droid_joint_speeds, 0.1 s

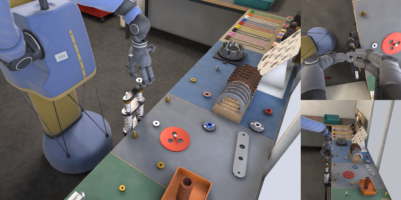R joints 148 16 -129 114 -51 44 -159, 638 -23 165, -1 0 -100, 95 -31 -1, 19, tips 0 -23 159, 15 19 160, -15 18 160. Torso joints 459. Base. Camera 1088 -664 782, -38 63 -68, 84 54 3

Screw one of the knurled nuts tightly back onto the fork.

[-0.03, 0.00, 0.00, 0.02, 0.01, -0.04, 0.02, 0.97, 0.000, 0.000, 0.000, 0.000, 0.000, 0.000, 0.000, 0.000, 0.000, 0.000, 0.000, 0.000, 0.00]
